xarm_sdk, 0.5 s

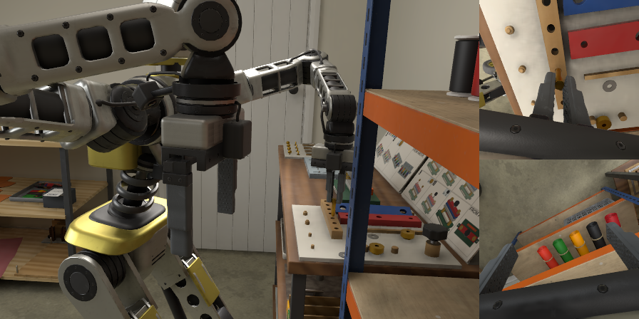R 291 -392 220, 0 0 -100, 0 100 0, 110. L 375 164 80, 1 0 -100, 99 -12 1, 11. Base. Camera 464 -788 399, -31 92 -24, 94 33 2
right.set_servo_cartesian([291.3, -391.6, 220.4, 180.0, 0.0, 180.0])
right.set_gripper_position(850)
left.set_servo_cartesian([374.9, 164.1, 79.6, 179.7, 0.0, 83.3])
left.set_gripper_position(88)
base.move(0.0, 0.0, 0.0)

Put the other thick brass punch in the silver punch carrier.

right.set_servo_cartesian([291.3, -391.5, 220.5, 180.0, 0.0, 180.0])
left.set_servo_cartesian([379.9, 261.4, 111.4, 180.0, 0.2, 89.7])
left.set_gripper_position(3)
base.move(-0.1, 0.0, 0.0)
